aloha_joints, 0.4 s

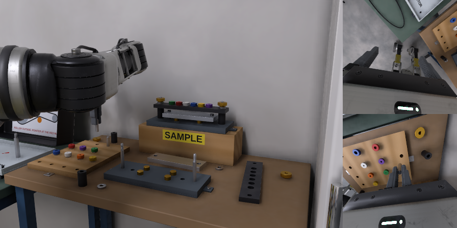R joints 98 24 -105 53 -78 85 -28, 593 -213 92, 0 0 -100, 82 -57 0, 11. L joints 122 46 -95 112 -63 98 -113, 368 167 244, 0 0 -100, 0 -100 0, 110. Torso joints 401. Base. Camera -522 -287 347, 96 -17 -21, -18 -98 0
[2.121, 0.799, -1.658, 1.951, -1.100, 1.713, -1.971, 1.00, 1.703, 0.421, -1.825, 0.918, -1.356, 1.486, -0.492, 0.10, 0.401, 0.000, 0.000, 0.000]

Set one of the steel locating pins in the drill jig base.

[2.122, 0.799, -1.657, 1.950, -1.099, 1.714, -1.972, 1.00, 1.866, 0.775, -1.842, 1.488, -1.357, 1.531, -0.284, 0.00, 0.400, 0.000, 0.000, 0.000]
